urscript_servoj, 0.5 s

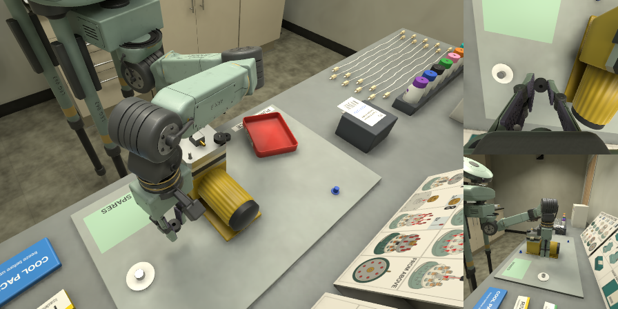R joints -9 108 76 87 72 105 -79, 642 -319 89, -1 1 -100, 8 100 1, 23. Torso joints 600. Base. Camera 879 -473 574, -38 56 -74, 81 58 2
servoj([-0.1523, 1.8786, 1.3221, 1.5232, 1.2593, 1.8322, -1.3734])
rq_move(205)
set_torso([0.600])
set_base([0.000, 0.000, 0.0000])

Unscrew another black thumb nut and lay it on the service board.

servoj([-0.1682, 1.7884, 1.3686, 1.6031, 1.3427, 1.7650, -0.9660])
rq_move(223)
set_base([0.000, 0.000, -0.0001])
